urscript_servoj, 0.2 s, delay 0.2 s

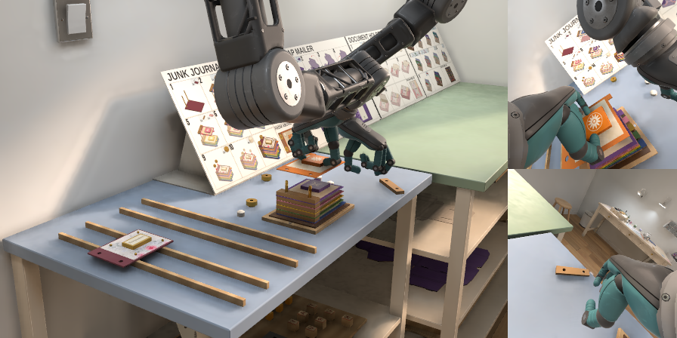R joints 30 47 -95 106 56 -89 -141, 159 -246 40, 0 0 -100, -85 -52 0, 17, tips 17 25 107, 17 69 108, 7 43 74, -10 40 66. L joints -20 6 -72 101 -54 -88 89, 150 -68 104, 0 0 -100, -96 -29 0, 25, tips 16 -19 107, 17 -74 108, 6 -45 63, -10 -42 56. Torso joints 648. Base. Camera -704 787 496, 74 -60 -32, -63 -78 0
servoj([0.5236, 0.8134, -1.6506, 1.8422, 0.9852, -1.5498, -2.4615]) # right
rq_move(211) # right
set_thumb([0.017, 0.025, 0.107]) # right
set_index([0.017, 0.069, 0.108]) # right
set_middle([0.007, 0.043, 0.074]) # right
set_ring([-0.010, 0.040, 0.066]) # right
servoj([-0.3415, 0.0995, -1.2502, 1.7671, -0.9385, -1.5411, 1.5448]) # left
rq_move(189) # left
set_thumb([0.016, -0.019, 0.107]) # left
set_index([0.017, -0.074, 0.108]) # left
set_middle([0.006, -0.045, 0.063]) # left
set_ring([-0.010, -0.042, 0.056]) # left
set_torso([0.648])
set_base([0.000, 0.000, 0.0000])

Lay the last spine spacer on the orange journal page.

servoj([0.5571, 0.8491, -1.7685, 1.8488, 0.8205, -1.5569, -2.6763]) # right
set_thumb([0.017, 0.024, 0.107]) # right
set_middle([0.007, 0.044, 0.074]) # right
set_ring([-0.010, 0.041, 0.065]) # right
servoj([-0.3379, 0.0972, -1.2446, 1.7431, -0.9342, -1.5212, 1.5605]) # left
rq_move(229) # left
set_thumb([0.016, -0.023, 0.106]) # left
set_index([0.017, -0.069, 0.107]) # left
set_base([0.000, 0.000, 0.0001])
